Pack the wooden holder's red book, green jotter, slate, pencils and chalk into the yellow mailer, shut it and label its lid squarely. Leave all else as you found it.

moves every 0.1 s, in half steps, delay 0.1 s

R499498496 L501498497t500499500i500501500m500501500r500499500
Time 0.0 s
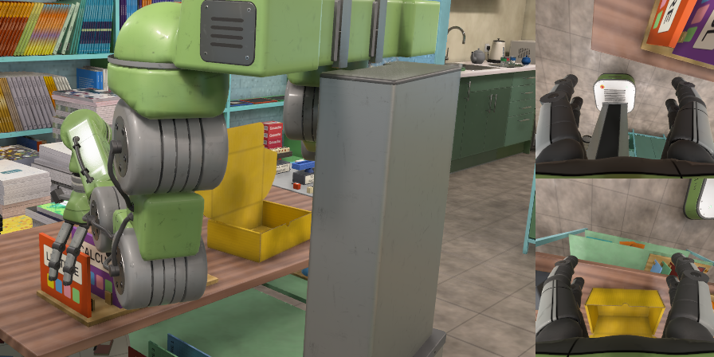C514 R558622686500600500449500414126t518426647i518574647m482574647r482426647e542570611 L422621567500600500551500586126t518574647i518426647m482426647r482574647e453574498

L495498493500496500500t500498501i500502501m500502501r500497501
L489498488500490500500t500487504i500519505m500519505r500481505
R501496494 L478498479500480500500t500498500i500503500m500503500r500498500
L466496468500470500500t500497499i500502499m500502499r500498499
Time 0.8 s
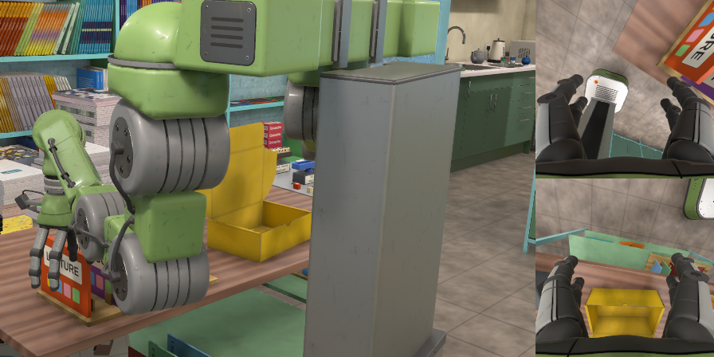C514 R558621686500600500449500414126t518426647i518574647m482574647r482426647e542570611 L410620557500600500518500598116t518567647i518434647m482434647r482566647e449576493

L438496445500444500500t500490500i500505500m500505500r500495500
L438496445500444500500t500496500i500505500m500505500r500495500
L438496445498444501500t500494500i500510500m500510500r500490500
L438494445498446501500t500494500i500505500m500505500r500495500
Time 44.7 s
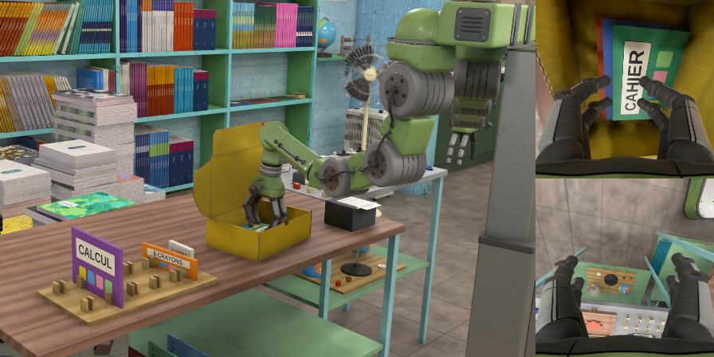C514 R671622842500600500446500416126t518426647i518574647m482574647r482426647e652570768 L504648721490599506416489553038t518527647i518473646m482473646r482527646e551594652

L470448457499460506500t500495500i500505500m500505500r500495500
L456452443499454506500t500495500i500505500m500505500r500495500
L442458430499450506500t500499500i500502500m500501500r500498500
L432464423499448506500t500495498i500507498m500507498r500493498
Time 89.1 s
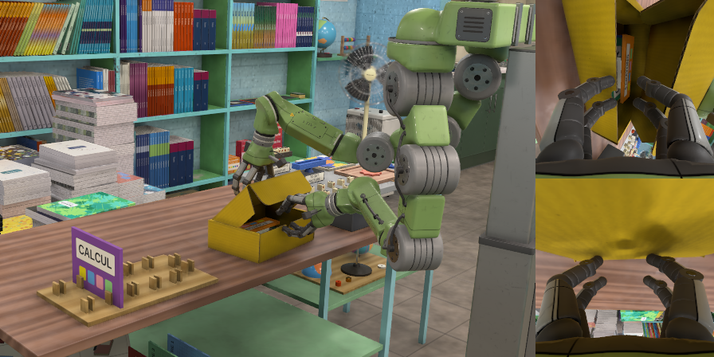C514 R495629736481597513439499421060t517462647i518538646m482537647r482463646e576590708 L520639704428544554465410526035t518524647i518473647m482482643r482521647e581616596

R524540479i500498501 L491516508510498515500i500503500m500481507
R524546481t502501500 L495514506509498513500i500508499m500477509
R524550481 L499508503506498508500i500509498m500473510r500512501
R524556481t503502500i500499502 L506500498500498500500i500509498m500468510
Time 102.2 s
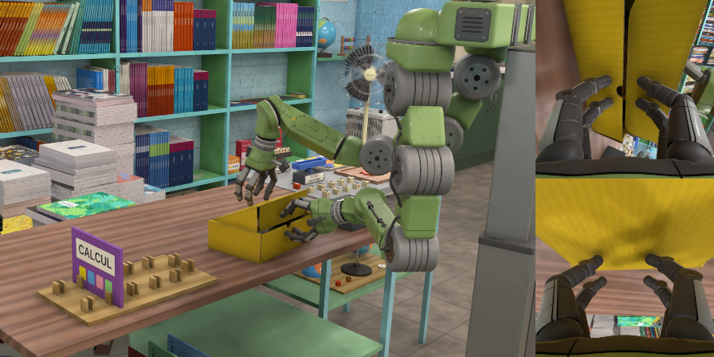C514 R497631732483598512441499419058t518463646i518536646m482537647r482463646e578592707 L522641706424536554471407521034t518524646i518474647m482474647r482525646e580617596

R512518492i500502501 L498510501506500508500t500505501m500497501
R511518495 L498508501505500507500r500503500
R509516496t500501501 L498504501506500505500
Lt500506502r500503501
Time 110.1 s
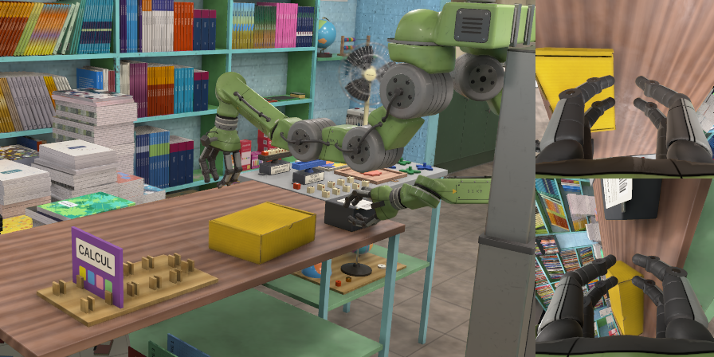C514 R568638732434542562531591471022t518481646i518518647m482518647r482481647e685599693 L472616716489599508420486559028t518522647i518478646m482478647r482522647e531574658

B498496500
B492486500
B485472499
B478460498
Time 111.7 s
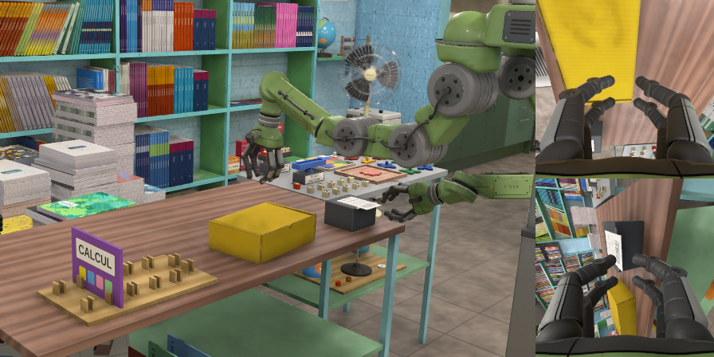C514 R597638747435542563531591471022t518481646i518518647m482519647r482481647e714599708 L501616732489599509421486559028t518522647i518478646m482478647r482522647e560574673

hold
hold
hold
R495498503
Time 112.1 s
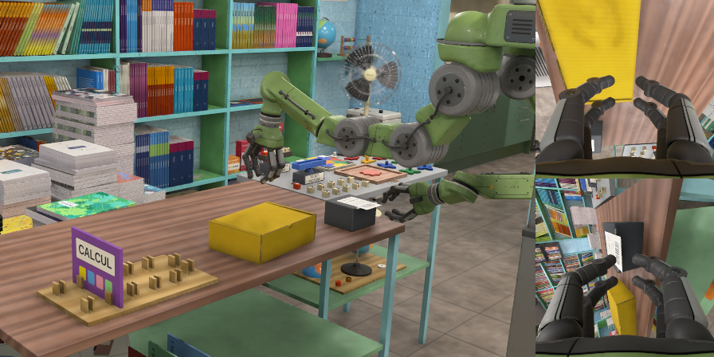C514 R597638747435542563531591471022t518481646i518518647m482519647r482481647e714599708 L501616732489599508421486559028t518522647i518478646m482478647r482522647e560574673

R491500508
R486500515
R483498514
R483498514
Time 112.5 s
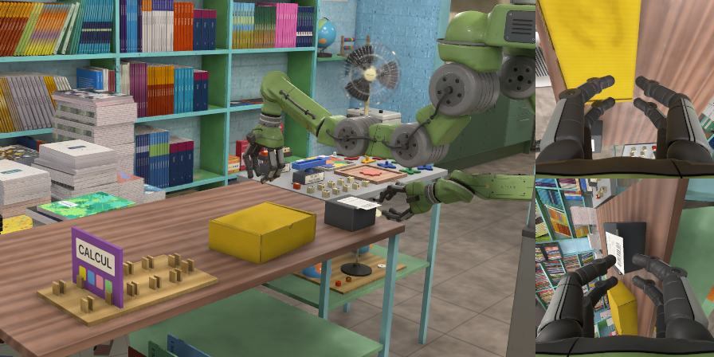C514 R594638750435542563530591471022t518481646i518518647m482519647r482481647e712601704 L501616732489599508421486559028t518522647i518478646m482478647r482522647e560574673

R486498512
R492498506
hold
R502500499
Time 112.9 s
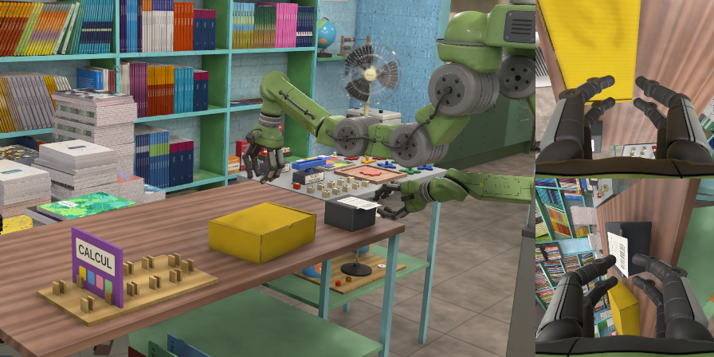C514 R591638752435542563531591471022t518481646i518518647m482519647r482481647e708603700 L501616732489599508421486559028t518522647i518478646m482478647r482522647e560574673

hold
hold
R497508502i500499500m500499500
R490516510t500502500r500502500
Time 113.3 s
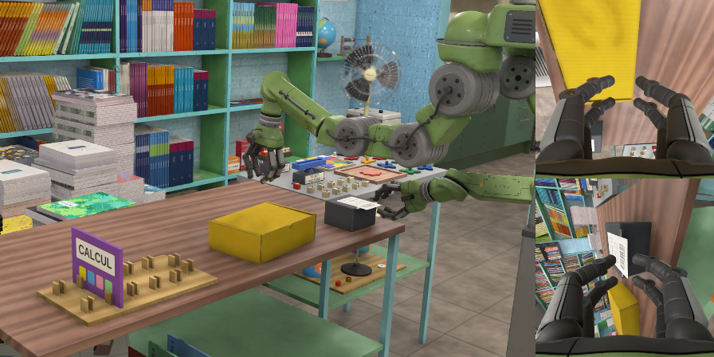C514 R592638752435542563531591471022t518481646i518518647m482518647r482481647e708603700 L501616732489599508421486559028t518522647i518478646m482478647r482522647e560574673

R482520520i500496499m500496499r500504499
R474516525t500506498i500491497m500491497r500509497
R477510523t500503500i500495500m500495500r500504500
R483504517t500503501i500497501m500497501r500503501
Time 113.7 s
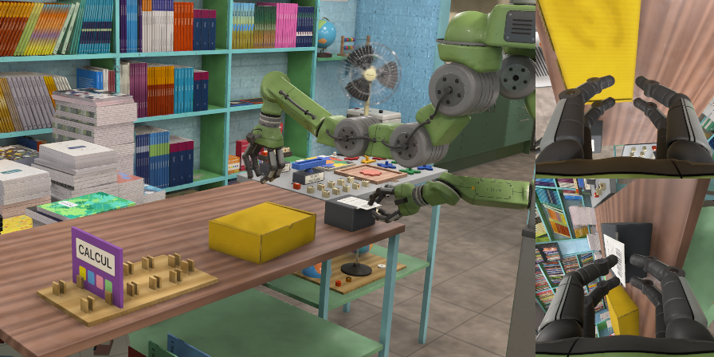C514 R587642757435542563530591471013t518485645i518513645m482513645r482486645e703605697 L501616732489599508421486559028t518522647i518478646m482478647r482522647e560574673

R493500507i500499502m500499502r500501502
R498498501t500503501i500496501m500496501r500503501
Rt500505500i500495500m500495500r500505500
Rt500506500i500494500m500494500r500505500
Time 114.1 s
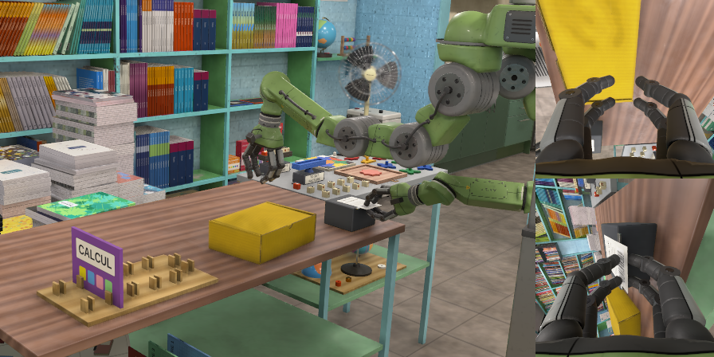C514 R586643758435542563531591471008t518487647i518511647m482511647r482488647e700607695 L501616732489599508421486559028t518522647i518478646m482478647r482522647e560574673

Rt500506500i500494500m500494500r500506500
Rt500505500r500505500
Rt500503499i500495498m500495498r500505498
Rt500506497i500490495m500490495r500509495
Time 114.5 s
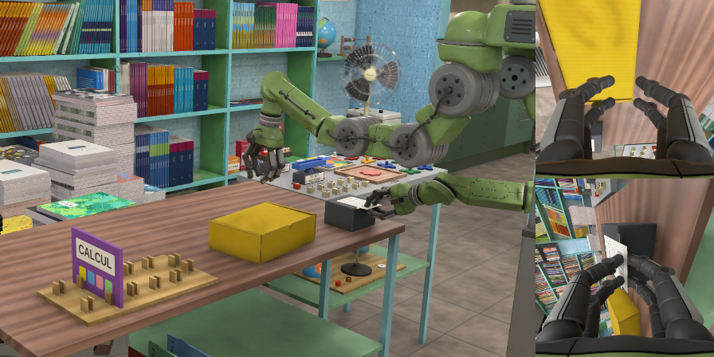C514 R586643758435542563531591471000t518492648i518507648m482507648r482492648e700607695 L501616732489599509421486559028t518522647i518478646m482478647r482522647e560574673

Rt500509495i500485492m500485492r500514493
Rt500509495i500487493m500487493
hold
R502496499
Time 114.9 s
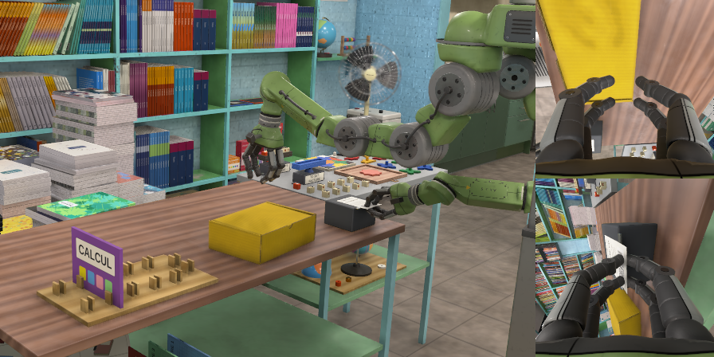C514 R586642758434542563530591471000t518493646i518505646m482505646r482493647e700607695 L501616732489599508421486559028t518522647i518478646m482478647r482522647e560574673

R501488497r500513494 L502498499
R502476496
R502460496
R502440496 L501498497
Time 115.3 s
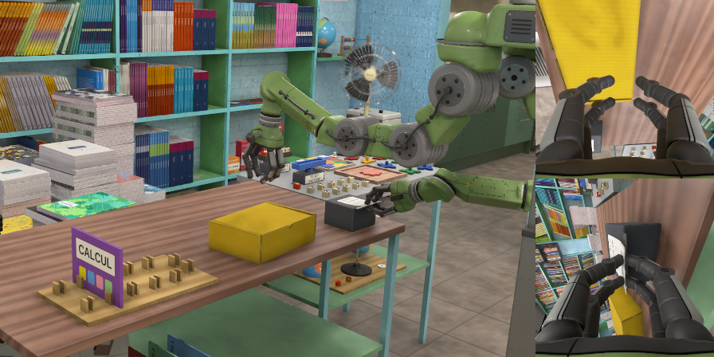C514 R585640758435542563531591471000t518493646i518505646m482505646r482493647e700607695 L501616732489599508421486559028t518522647i518478646m482478647r482522647e560574673

R498422497 L501496497
R488412496500498500500
R475410493500496500500
R458416488500496500500
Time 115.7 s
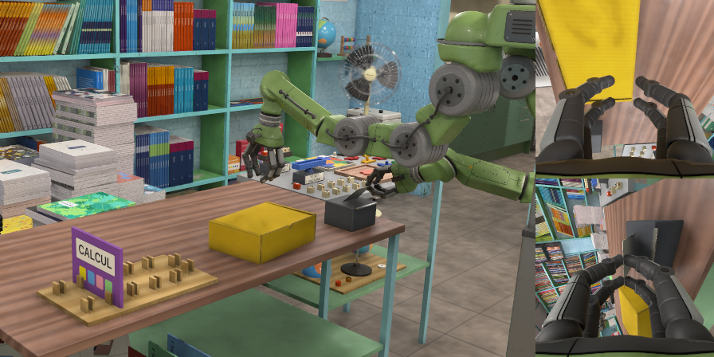C514 R584624758434543562531590471000t518493646i518504646m482505646r482493647e699605696 L501616732489599509421486559028t518522647i518478646m482478647r482522647e560573674

R440426483500496500500
R424442477501494502500i500490495m500490495r500513493
R413460475501494502500
R406476473500494500500
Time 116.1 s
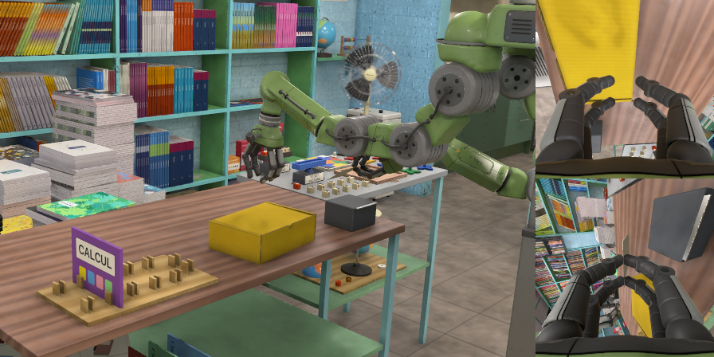C514 R571611754432542560532591472000t518493646i518505646m482505646r482493646e688608702 L501616732489599508421486559028t518522647i518478646m482478647r482522647e560573674

R400488472500494500500
R399498470500492500500
R402504470500492500500
R413504473500494500500
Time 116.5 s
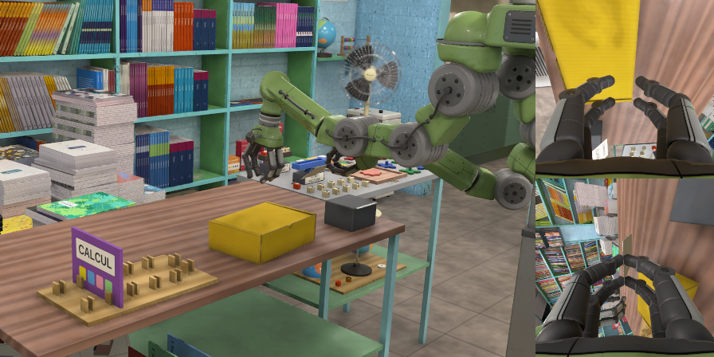C514 R550609749430542557533591474000t518493646i518505646m482505646r482493646e668611707 L501616732489599508421486559028t518522647i518478646m482478647r482522647e560574674

R426504478500496500500
R448504485500496500500
R468502488
R485500493
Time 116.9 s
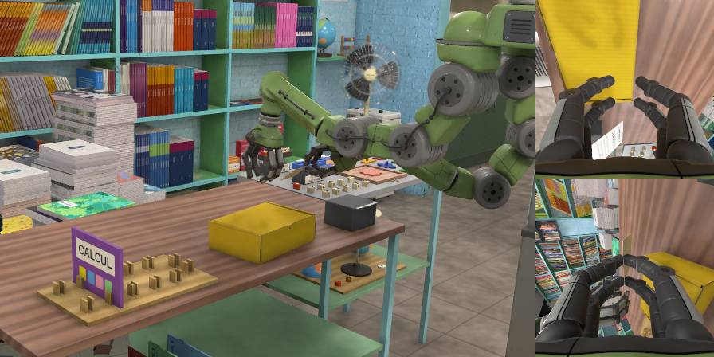C514 R536610745428542555534591475000t518493646i518505646m482505646r482493646e654612708 L500616732489599509421486559028t518522647i518478646m482478647r482522647e560574673

hold
hold
hold
R502500499
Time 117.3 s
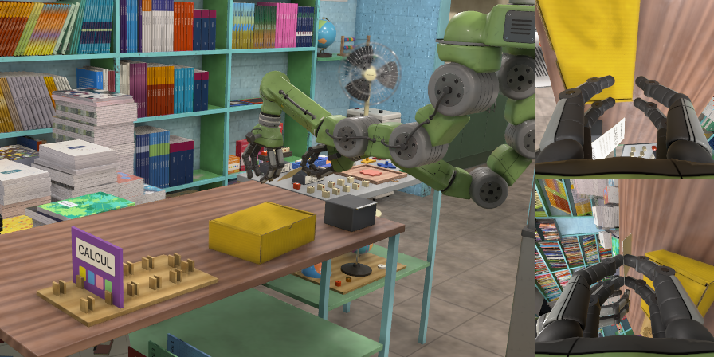C514 R535610744428542555534591475000t518493646i518505646m482505646r482493646e652611708 L501616732489599509421486559028t518522647i518478646m482478647r482522647e560574673

hold
R503500501 L503498498
R504500499
hold
hold
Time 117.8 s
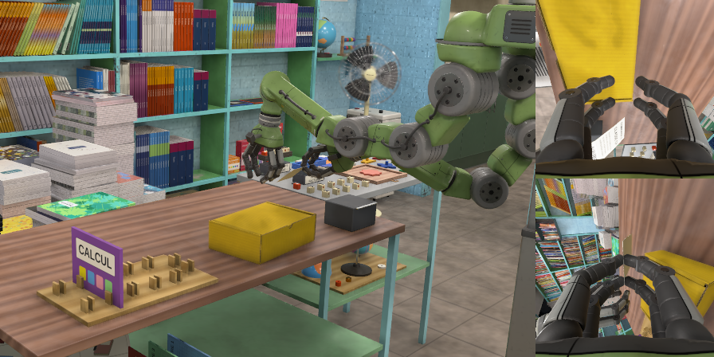C514 R535610744428542555534591475000t518493646i518505646m482505646r482493646e652612708 L501616732489599509421486559028t518522647i518478646m482478647r482522647e560574673

hold
B500503500
B502514500
B505529499
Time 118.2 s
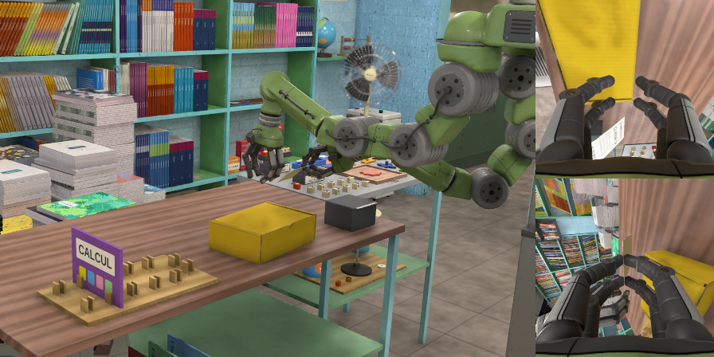C514 R535610744428542555534591474000t518493646i518505646m482505646r482493646e652612708 L501616732489599508421486559028t518522647i518478646m482478647r482522647e560574673

L496500491 B508543499
B510552500
B511557500
R498498497500500500500 B511556499
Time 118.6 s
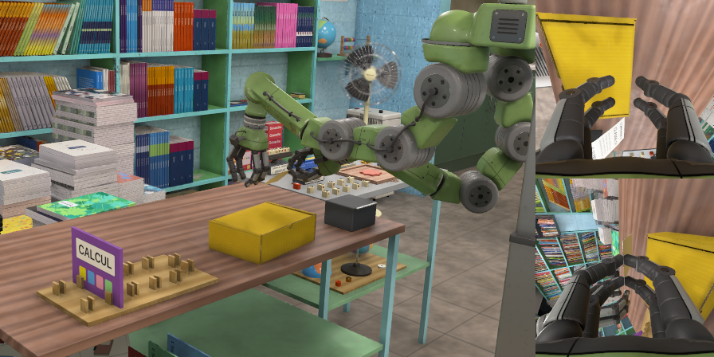C514 R522610731428542555534591475000t518493646i518505646m482505646r482493646e641612697 L488616719489599508421486559028t518522647i518478646m482478647r482522647e549574662

B509550499
B507539500
B504524500
hold
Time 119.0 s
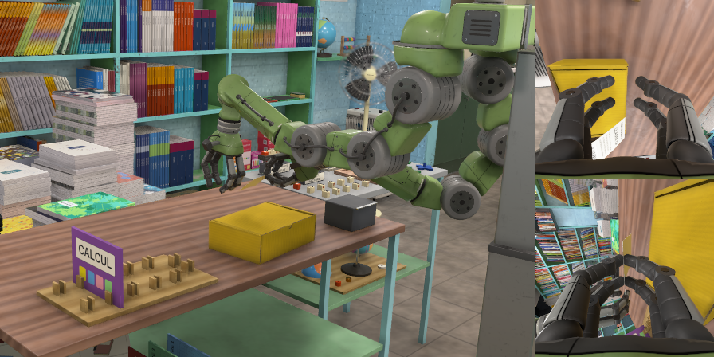C514 R508610716428542555534591475000t518493646i518505646m482505646r482493646e627612681 L474616704489599509421486559028t518522647i518478646m482478647r482522647e535574647

hold
hold
hold
hold
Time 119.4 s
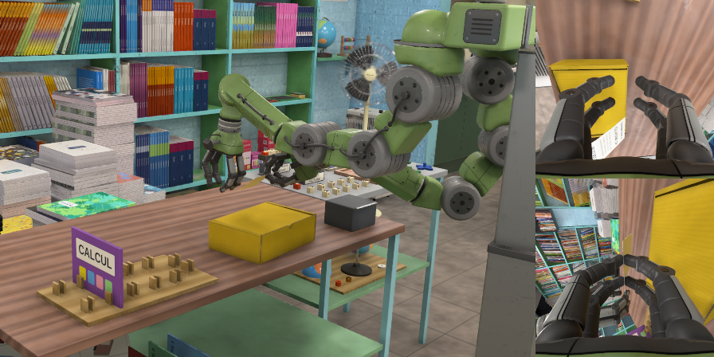C514 R509610717428542555533591474000t518493646i518505646m482505646r482493646e626612680 L475616705489599508421486560028t518522647i518478646m482478647r482522647e533574646

hold
hold
hold
hold
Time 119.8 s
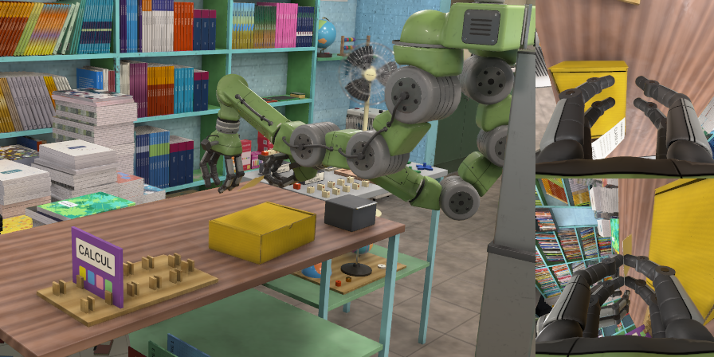C514 R508610716428542555534591474000t518493646i518505646m482505646r482493646e626612680 L474616704489599509421486559028t518522647i518478646m482478647r482522647e533574645

R504518499
R504538495498498501500t500509495i500491496m500490496 L503498498
R502552492498496501500
R502548492
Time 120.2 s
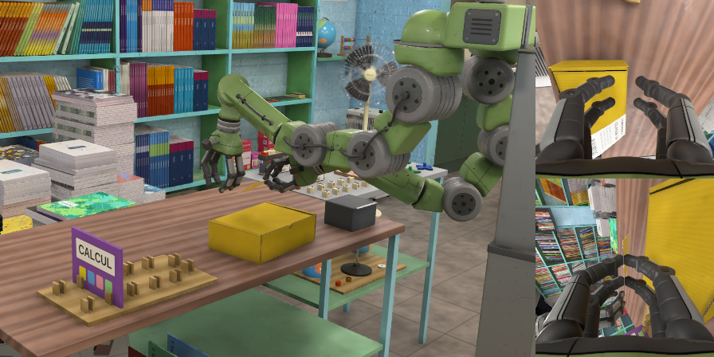C514 R509615716427542554534591474000t518493646i518505646m482505646r482493646e627612680 L474616704489599509421486560028t518522647i518478646m482478647r482522647e533574645

R502540496501498502500 L504500499
R503530498 L508502504
R505530497499500498500 L511506509
R507532495498500497500 L515510514
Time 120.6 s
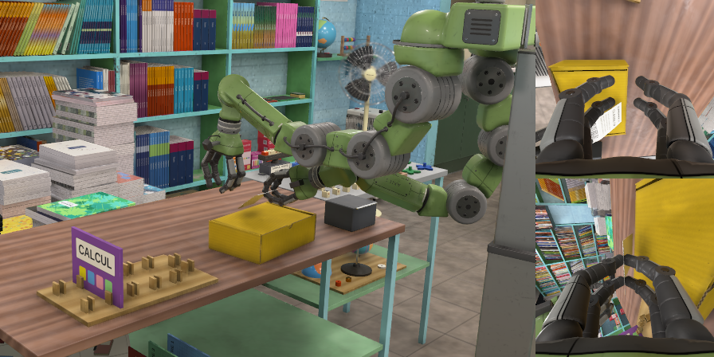C514 R509623715427542553533591475000t518493646i518505646m482505646r482493646e630614680 L475616705489599509421486560028t518522647i518478646m482478647r482522647e533574645

R512532492495500493500 L515512519
R514530488494500492500 L518514522
R514522488493500490500 L519514521
R512520489493498490500 L519512516
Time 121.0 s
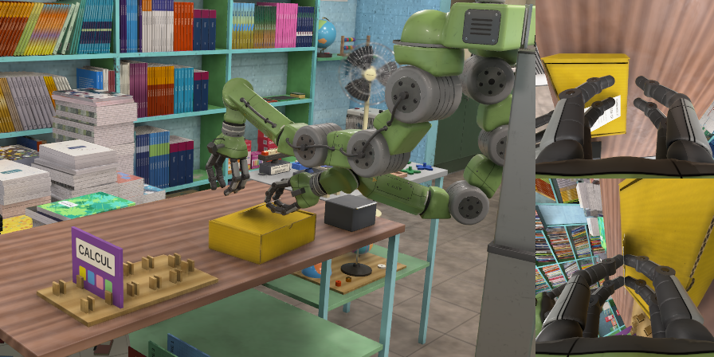C514 R511630714429547552538588472000t518493646i518505646m482505646r482493646e631614680 L478619709489599508421486560028t518522647i518478646m482478647r482522647e535575647

R510514493493500493500 L512508511
R508510494497500495500 L507504507
R505504497498500497500 L504502502
hold
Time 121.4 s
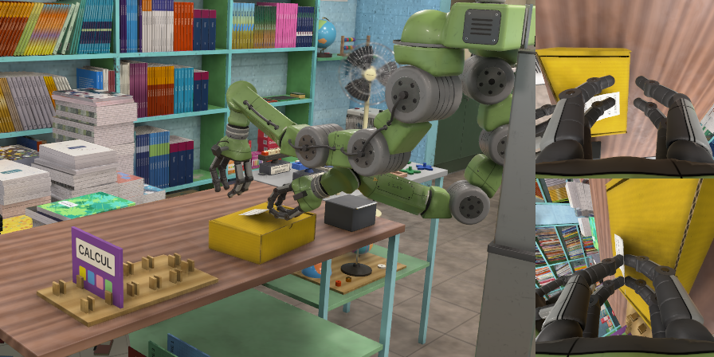C514 R513633712431552550542585469000t518493646i518505646m482505646r482493646e632614680 L480621712489599508421486560028t518522647i518478646m482478647r482522647e536575649

hold
hold
hold
hold
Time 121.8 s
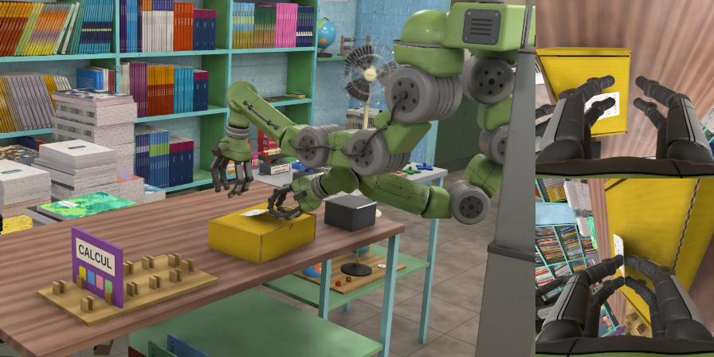C514 R513633712431553550542585468000t518493646i518505646m482505646r482493646e632614680 L480621712489599509421486560028t518522647i518478646m482478647r482522647e536575649

R499496498
hold
hold
hold
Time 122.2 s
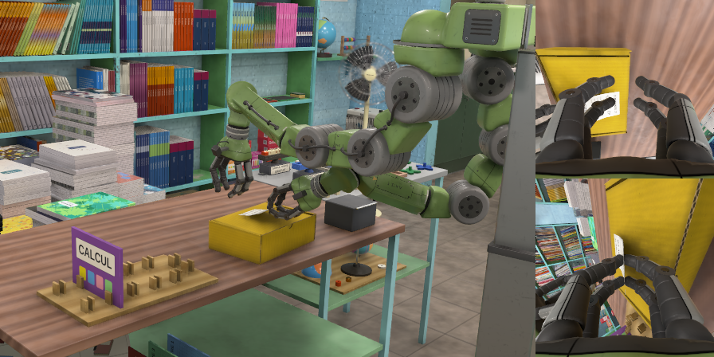C514 R512633712431553550542585468000t518493646i518505646m482505646r482493646e631614680 L480621712489599509421486560028t518522647i518478646m482478647r482522647e536576649

R502498496t500507497i500492497m500491496r500512494 L516506513
Ri500493497m500492497r500511495 L533514533
R504498495t500506497i500494497m500493497 L547524550
R505498497m500494497r500510495 L551532557
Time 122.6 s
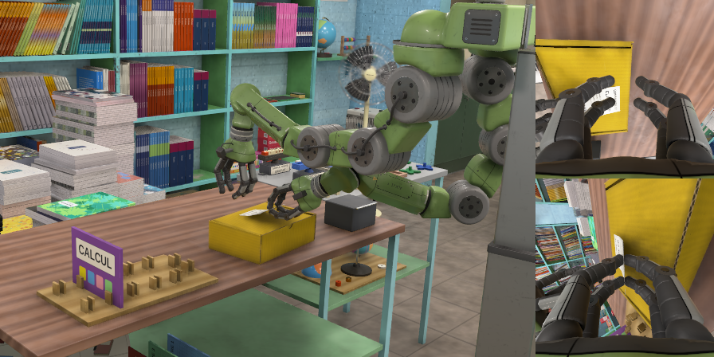C514 R512633712431553550542585468000t518493646i518505646m482505646r482493646e631614680 L483623716489599509421486560028t518522647i518478646m482478647r482522647e537576650

R504500495 L548542549
Ri500494498r500509495 L541548538
Rt500505498m500494498r500509496 L525548522
R501498497 L514546510
